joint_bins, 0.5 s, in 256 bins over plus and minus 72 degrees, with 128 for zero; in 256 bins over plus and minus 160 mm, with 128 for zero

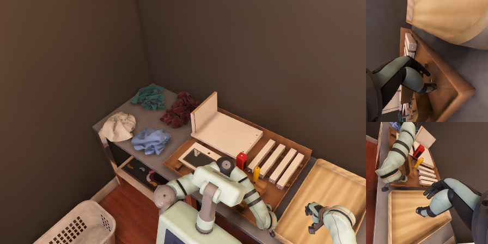R joints 151 118 -93 124 152 -94 26, 397 -298 301, 0 0 -100, 71 71 0, 34, tips 12 16 105, 18 63 105, 3 63 105. L joints 122 7 -97 93 115 -128 147, 455 -72 19, 3 50 -87, -100 2 -2, 13, tips 13 -21 104, 13 -57 105, 5 -37 63. Torso joints 109. Base. Camera -266 -353 1373, 50 52 -69, 65 -75 -9

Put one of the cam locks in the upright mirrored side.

128 128 128 128 128 128 128 108 128 128 128 128 128 128 128 128 128 128 128 128 128 128 128 128 19 128 124 128 128 131 128 128 128 128 128 128 128 128
